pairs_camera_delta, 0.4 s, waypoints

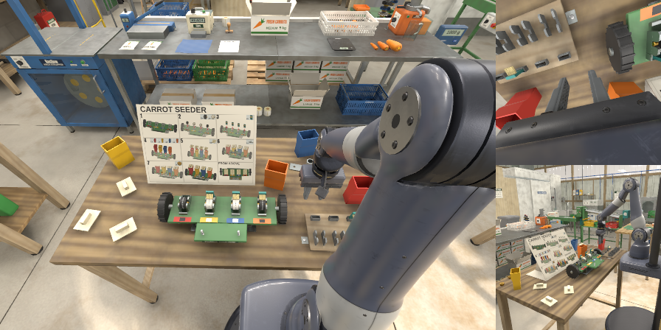R 202 93 687, -1 64 77, -100 -3 1, 35. Base. Camera 716, 0 -65 -76

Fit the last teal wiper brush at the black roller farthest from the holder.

position x=+144 y=+38 z=+11 rotation rx=+1.1 ry=-0.3 rz=-0.4 | base forward=+0 left=+0 turn_left=+0.0
